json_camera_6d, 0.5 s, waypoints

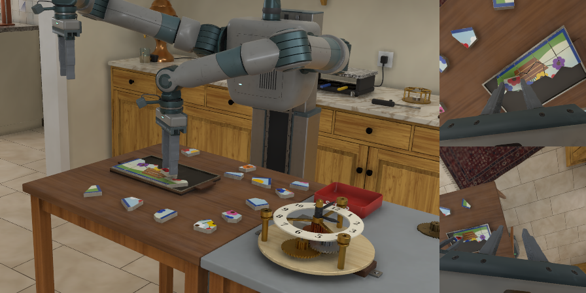R -466 -223 1780, -4 96 29, -51 -27 82, 53. L -144 61 1683, -4 96 29, -42 -28 86, 45. Base. Camera 607, 4 -96 -29
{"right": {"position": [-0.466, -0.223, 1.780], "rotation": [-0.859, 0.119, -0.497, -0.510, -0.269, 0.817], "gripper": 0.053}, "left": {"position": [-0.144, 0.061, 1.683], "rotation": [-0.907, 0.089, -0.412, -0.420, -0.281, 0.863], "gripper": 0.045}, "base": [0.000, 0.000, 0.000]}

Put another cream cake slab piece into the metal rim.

{"right": {"position": [-0.466, -0.223, 1.780], "rotation": [-0.855, 0.120, -0.505, -0.518, -0.270, 0.812], "gripper": 0.053}, "left": {"position": [-0.108, 0.066, 1.696], "rotation": [-0.446, 0.247, -0.860, -0.894, -0.162, 0.417], "gripper": 0.040}, "base": [-0.001, -0.001, 0.000]}
